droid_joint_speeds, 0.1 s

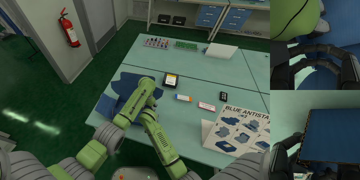R joints -26 -31 50 79 8 -93 -23, 464 -99 847, 45 -15 -88, 22 97 -5, 5, tips 20 -11 130, 18 9 129, -18 9 128, -18 -12 130. L joints -31 9 52 36 43 -113 -53, 508 -92 897, 3 -13 -99, 53 85 -10, 0, tips 18 8 131, 18 -4 126, -18 -2 126, -18 10 131. Torso joints 768. Base. Head 0 52. Camera 99 2 1609, 62 0 -78, 0 -100 0

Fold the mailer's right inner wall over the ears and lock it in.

[0.00, 0.00, 0.00, 0.00, 0.00, 0.00, 0.00, 1.00, 0.010, -0.110, 0.090, 0.000, 0.130, 0.120, 0.000, 0.120, 0.110, 0.000, -0.130, 0.130, 0.00, 0.00, 0.00, 0.00, 0.00, 0.00, 0.00, 1.00, 0.000, 0.000, 0.000, 0.000, 0.000, 0.000, 0.000, 0.000, 0.000, 0.000, 0.000, 0.000, 0.000, 0.000, 0.000, 0.00, 0.00, 0.00]
